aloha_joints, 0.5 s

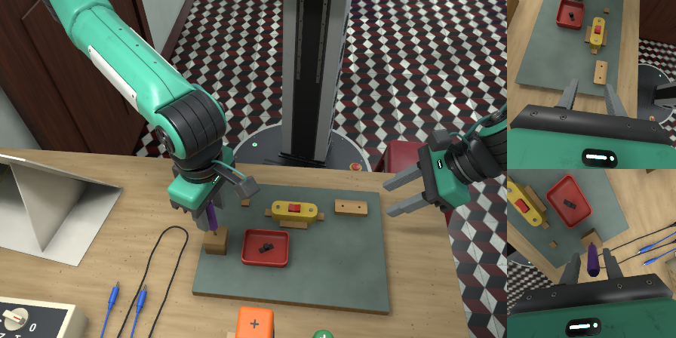R joints 79 11 -91 70 -99 83 -20, 662 3 129, -1 0 -100, 99 -17 -1, 40. L joints 37 68 -57 107 -77 51 -58, 517 291 101, 15 -65 -75, -98 -22 0, 46. Torso joints 703. Camera 993 222 700, -59 -24 -77, -33 94 -4
[0.638, 1.195, -0.986, 1.865, -1.347, 0.888, -1.017, 0.42, 1.378, 0.191, -1.594, 1.228, -1.728, 1.454, -0.355, 0.36, 0.703]

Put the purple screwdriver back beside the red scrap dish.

[0.639, 1.195, -0.987, 1.867, -1.349, 0.888, -1.014, 0.42, 1.477, 0.270, -1.540, 1.409, -1.659, 1.563, -0.266, 0.55, 0.703]
